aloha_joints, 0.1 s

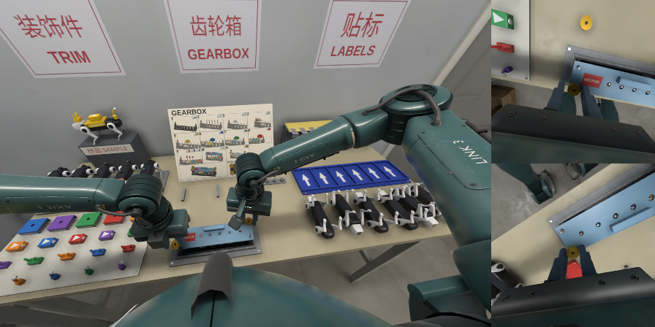R joints 97 23 -115 114 -93 68 106, 360 -56 81, 0 0 -100, 27 96 0, 22. L joints 92 45 -111 130 -102 74 -95, 322 153 82, 0 1 -100, -2 -100 -1, 31. Torso joints 399. Base. Head -8 42. Camera 112 -11 534, 74 -10 -67, -14 -99 0
[1.609, 0.790, -1.939, 2.264, -1.773, 1.300, -1.660, 0.28, 1.700, 0.401, -1.998, 1.996, -1.620, 1.178, 1.855, 0.20, 0.399, 0.000, 0.000, 0.000, -0.139, 0.732]

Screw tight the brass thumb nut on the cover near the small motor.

[1.567, 0.802, -1.899, 2.267, -1.795, 1.326, -1.139, 0.28, 1.681, 0.401, -1.982, 1.994, -1.633, 1.196, 2.375, 0.00, 0.401, 0.000, 0.000, 0.000, -0.140, 0.729]
